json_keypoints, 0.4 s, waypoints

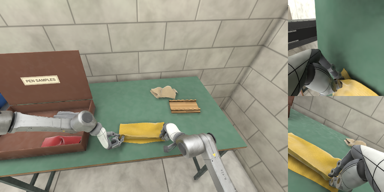R 485 -159 851, 20 21 -96, 98 0 21, 0, tips 17 41 135, 27 51 135, 3 51 135, -11 47 60. L 500 74 852, 36 -79 -50, 82 0 57, 0, tips 18 -46 134, 28 -53 135, 4 -47 133, -11 -47 60. Base. Camera 135 -10 1509, 72 -9 -69, -12 -99 0
{"right": {"points": [460.6, -183.7, 965.4, 475.0, -159.0, 848.4, 494.5, -158.9, 852.6], "thumb": [17.0, 41.5, 135.0], "index": [26.9, 51.3, 134.7], "middle": [2.9, 50.9, 135.4], "ring": [-10.7, 46.8, 60.4]}, "left": {"points": [457.0, 168.3, 912.9, 508.1, 74.0, 858.1, 491.7, 73.9, 846.6], "thumb": [17.8, -45.5, 133.6], "index": [28.3, -53.3, 135.4], "middle": [3.7, -46.5, 132.9], "ring": [-10.8, -46.8, 60.2]}, "base": [0.0, 0.0, 0.000]}

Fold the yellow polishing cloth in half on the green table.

{"right": {"points": [459.8, -183.6, 965.4, 472.0, -158.7, 848.2, 491.7, -158.6, 852.0], "thumb": [18.0, 52.5, 130.0], "index": [24.9, 52.3, 134.7], "middle": [5.9, 50.9, 132.4], "ring": [-10.7, 45.8, 63.4]}, "left": {"points": [453.7, 168.5, 912.2, 504.7, 74.3, 857.3, 488.3, 74.2, 845.8], "thumb": [17.8, -53.6, 130.8], "index": [25.4, -51.4, 134.5], "middle": [5.7, -49.6, 132.9], "ring": [-10.8, -45.8, 63.2]}}
